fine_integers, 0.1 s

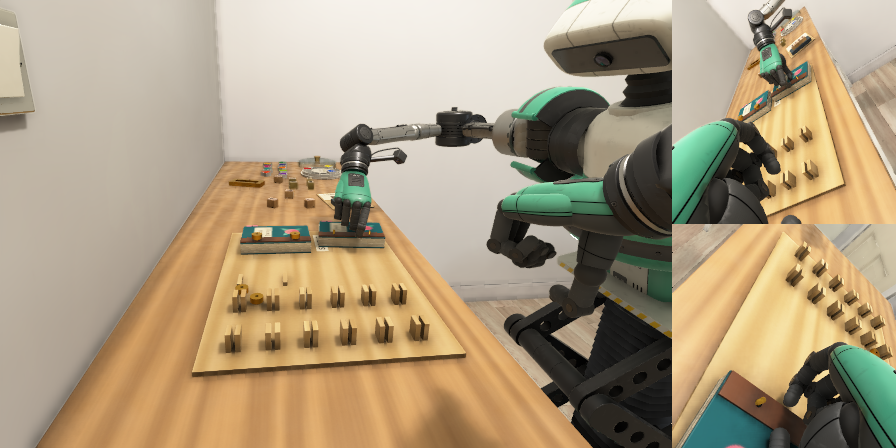R 481 -235 31, 7 2 -100, 9 100 3, 11, tips 17 29 106, 18 65 108, 6 45 64, -10 42 57, -22 41 52. L 393 239 159, 5 -25 -97, -20 94 -26, 23, tips 17 -20 106, 17 -73 107, 6 -43 74, -10 -40 66, -21 -39 59. Base. Camera 626 559 330, -12 -94 -32, -99 11 3
48113,-23482,3103,1355,30652,364,1077,1729,2877,10643,1785,6450,10785,612,4457,6393,-1030,4152,5749,-2170,4127,5209,39303,23873,15856,-3246,30718,-4071,2324,1668,-2013,10646,1679,-7341,10746,628,-4332,7404,-979,-3981,6618,-2111,-3897,5944,0,0,0

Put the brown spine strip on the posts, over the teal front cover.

48083,-23395,3266,1352,30653,362,1986,1629,2077,10644,1685,7250,10785,612,4357,6893,-1030,3952,6049,-2170,4027,5509,39299,23880,15856,-3246,30717,-4071,2365,1637,-1973,10649,1677,-7345,10742,630,-4346,7355,-986,-3978,6605,-2087,-3890,5950,-2,5,2
